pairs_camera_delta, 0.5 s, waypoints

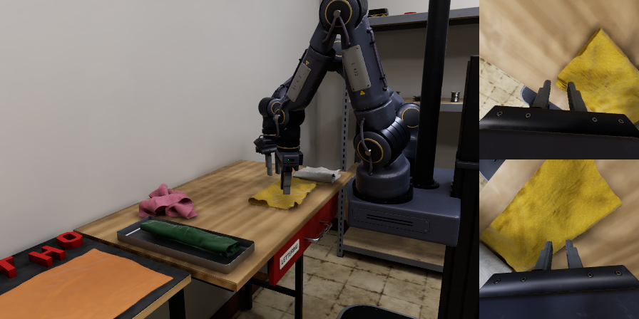R 120 41 1251, 6 97 23, -90 16 -41, 23. L 139 87 1085, -1 96 29, -7 -29 95, 30. Base. Camera 1219, -3 -97 -24

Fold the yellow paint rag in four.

R: position x=-72 y=+36 z=-79 rotation rx=-1.7 ry=-27.3 rz=-11.2 | L: position x=-8 y=+6 z=+5 rotation rx=+1.7 ry=+26.4 rz=+4.3 | base forward=+0 left=+0 turn_left=+0.0
